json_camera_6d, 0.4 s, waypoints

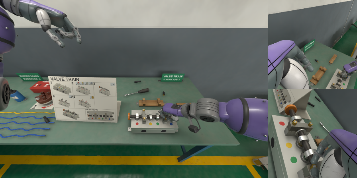R 178 170 506, -3 72 70, -70 -52 50, 0, tips 12 35 106, 19 56 108, 7 45 63, -10 42 56. L -224 -168 314, 49 84 22, -64 52 -57, 25, tips 15 -19 125, 15 -75 125, 6 -43 74, -10 -40 66. Base. Head 0 42. Camera 576, 0 -74 -67
{"right": {"position": [0.178, 0.170, 0.506], "rotation": [-0.716, 0.468, -0.518, -0.697, -0.517, 0.497], "gripper": 0.000, "thumb": [0.012, 0.035, 0.106], "index": [0.019, 0.056, 0.108], "middle": [0.007, 0.045, 0.063], "ring": [-0.010, 0.042, 0.056]}, "left": {"position": [-0.224, -0.168, 0.314], "rotation": [0.596, -0.135, -0.792, -0.639, 0.518, -0.569], "gripper": 0.025, "thumb": [0.015, -0.019, 0.125], "index": [0.015, -0.075, 0.125], "middle": [0.006, -0.043, 0.074], "ring": [-0.010, -0.040, 0.066]}, "base": [0.000, 0.000, 0.000], "head": [-0.001, 0.739]}

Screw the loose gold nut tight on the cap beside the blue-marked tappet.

{"right": {"position": [0.183, 0.169, 0.509], "rotation": [-0.835, 0.373, -0.406, -0.551, -0.594, 0.587], "gripper": 0.000, "thumb": [0.021, 0.055, 0.093], "index": [0.023, 0.037, 0.094], "middle": [0.007, 0.045, 0.063], "ring": [-0.010, 0.043, 0.055]}, "left": {"position": [-0.223, -0.168, 0.314], "rotation": [0.596, -0.135, -0.791, -0.639, 0.517, -0.569], "gripper": 0.025, "thumb": [0.015, -0.019, 0.125], "index": [0.015, -0.075, 0.125], "middle": [0.006, -0.043, 0.075], "ring": [-0.010, -0.040, 0.066]}, "base": [0.000, 0.000, 0.000], "head": [-0.002, 0.738]}
